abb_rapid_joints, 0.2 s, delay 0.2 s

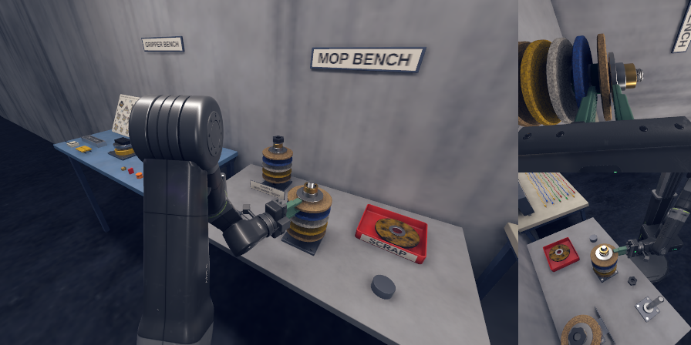R joints 43 34 109 49 -65 63, 289 -483 186, 6 -100 1, 0 1 100, 22. Torso joints 346. Camera -96 -54 633, 71 -51 -50, -58 -81 0
MoveAbsJ [43.1,33.8,109.2,49.4,-65.0,62.9], vmax, fine, tool0;
g_MoveTo 21.5;
Set_torso [345.9];

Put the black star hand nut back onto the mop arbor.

MoveAbsJ [39.1,32.1,113.1,52.6,-68.1,63.1], vmax, fine, tool0;
